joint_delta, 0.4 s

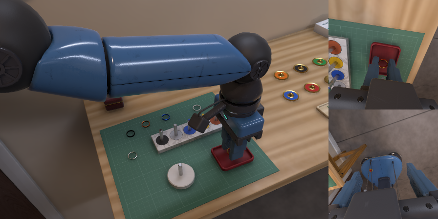R joints -16 14 99 0 -113 16, 495 -95 184, 0 0 -100, 0 -100 0, 94. L joints 6 31 45 0 -76 -2, 595 274 29, 0 0 -100, 8 -100 0, 20. Torso joints 845. Base. Camera 409 -35 489, 12 71 -69, 96 -26 -9

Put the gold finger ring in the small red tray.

L499516449500536501494 B500500500
